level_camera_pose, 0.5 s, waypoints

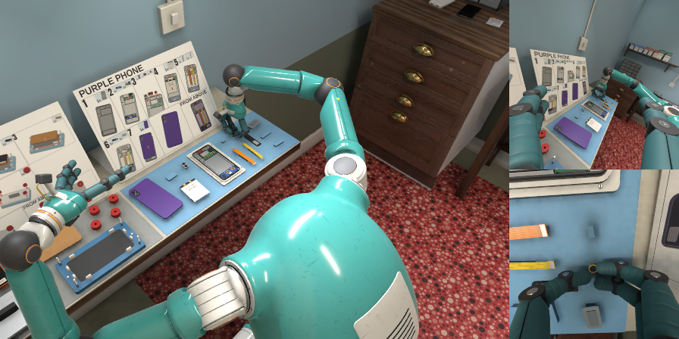R -28 959 1101, 1 100 1, -71 1 70, 4, tips 0 -12 130, 12 11 131, -12 7 131. L -315 677 640, 34 7 94, 90 -31 -30, 126, tips 0 75 145, 12 -74 147, -12 -74 147. Base. Camera 967, 3 72 70, 100 -4 0
R493740525501600501429501570004t500500500i500500500m500500500 L421669410534507594590469470126t500500500i500500500m500500500 B500500500

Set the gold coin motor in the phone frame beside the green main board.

R493738525501600501429501570000t500501499i500498499m500499499
